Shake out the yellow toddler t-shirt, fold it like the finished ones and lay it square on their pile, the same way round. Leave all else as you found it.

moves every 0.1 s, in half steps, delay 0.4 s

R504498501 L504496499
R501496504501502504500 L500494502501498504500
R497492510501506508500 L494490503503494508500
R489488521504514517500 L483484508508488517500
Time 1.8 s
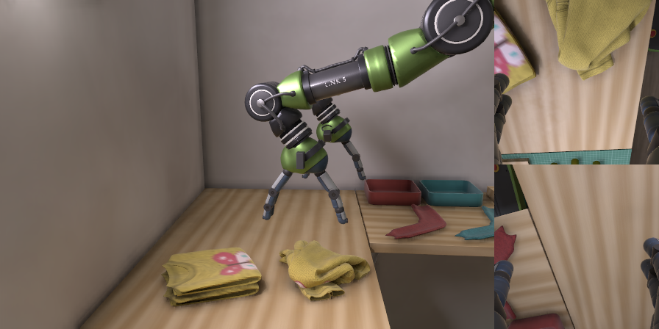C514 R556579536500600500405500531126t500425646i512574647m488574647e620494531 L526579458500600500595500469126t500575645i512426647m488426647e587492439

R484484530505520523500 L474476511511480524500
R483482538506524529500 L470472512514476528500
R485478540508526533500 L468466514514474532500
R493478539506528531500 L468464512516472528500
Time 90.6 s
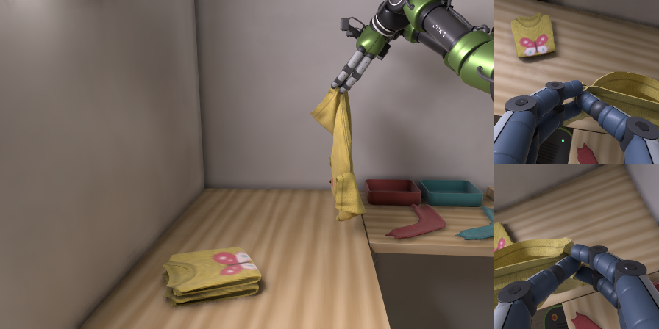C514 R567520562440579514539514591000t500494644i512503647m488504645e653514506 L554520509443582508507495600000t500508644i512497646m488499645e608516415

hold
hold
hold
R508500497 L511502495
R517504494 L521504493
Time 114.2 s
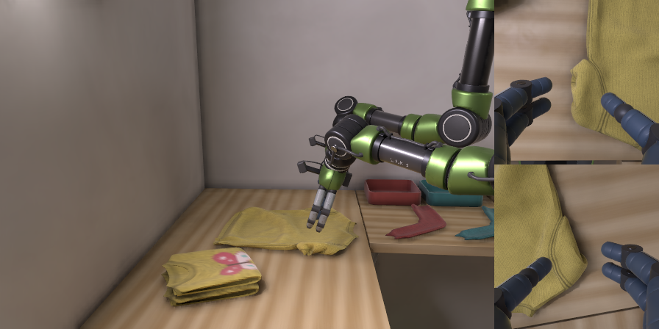C514 R556598578470595509528500596049t500466646i512532647m488533646e637549527 L539598501470595507523500597048t500533645i512468646m488467647e609549415

R511540493496496483500t500508498i500494499m500494499 L512540498494500481500t500502501i500500501m500500501
R509536495496496483500t500495502i500503501m500501501 L508538499494500481500i500497501
R506534497496496485500 L504536499496500485500
R502532498497498490500 L502532498498500488500m500499500
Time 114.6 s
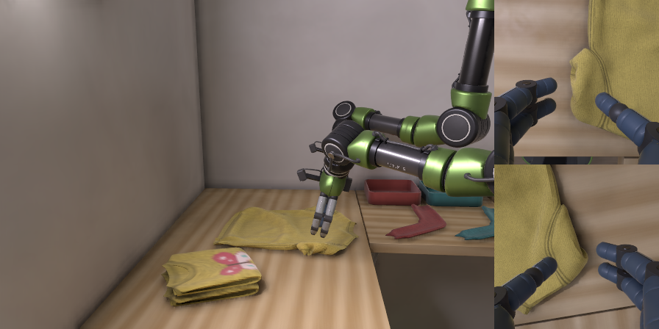C514 R559603577476597507526500596037t500473645i512527646m488528646e636548527 L542603500478597505523500597036t500526645i512473646m488473646e608549416

R500530498497498490500 L500530498499500492500
R500528498499498492500t500499500 L500528498499500492500
R500522498499498492500 L500522498
R500516498499498494500 L500516498499500496500
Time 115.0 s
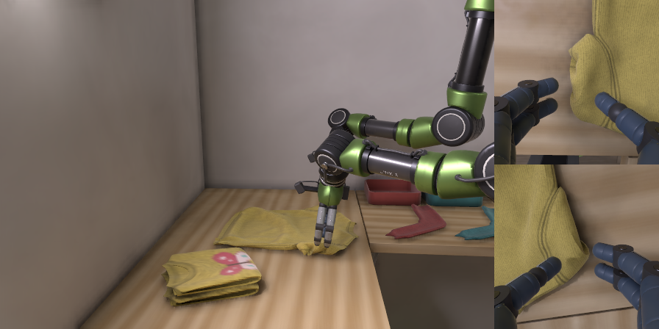C514 R560610576485599504524500597034t500474645i512525646m488526646e634548530 L543610500488599503523500597037t500528645i512473647m488473647e605549419

hold
R502504498 L502504498
hold
hold
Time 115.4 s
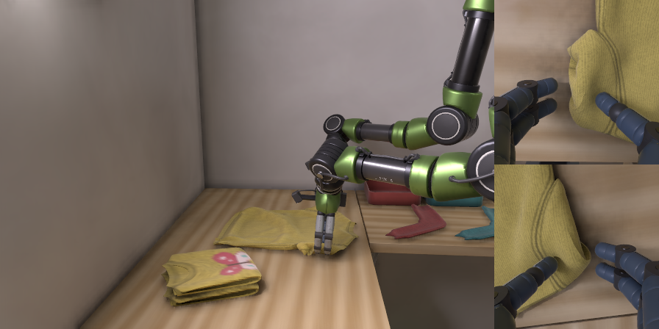C514 R560615576490599503523500597038t500472646i512527647m488526647e631548532 L543614500492600502523500597038t500528645i512473646m488473647e603549421

hold
Rt500506500i500495500m500494500 Lt500495500i500505500m500505500
hold
R500498498t500506500i500495500 L502500500t500495500m500505500
